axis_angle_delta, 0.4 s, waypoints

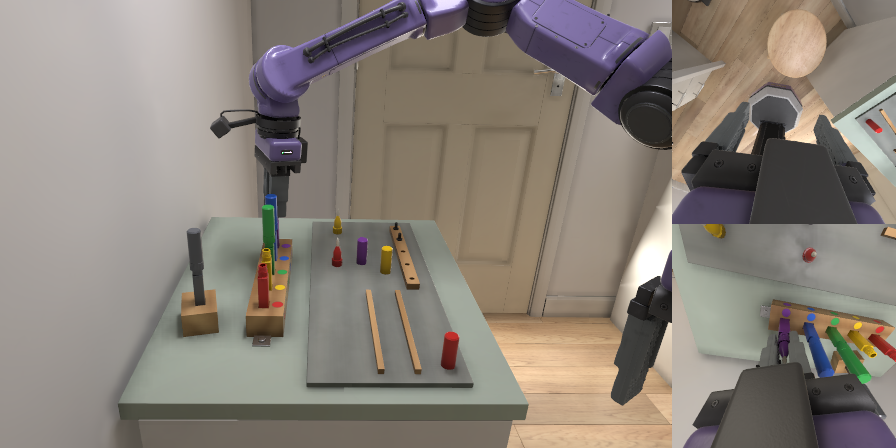R 456 -638 105, 5 -3 -100, 21 98 -2, 17. L 474 -7 165, 0 0 -100, 0 -100 0, 94. Camera 834 57 421, -54 -74 -40, -82 58 3

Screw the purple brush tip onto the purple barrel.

right position: 0.2 -0.1 -0.4; rotation: 0.07 0.05 -1.00 37.2; gripper: 0.0
left position: 0.0 0.0 0.0
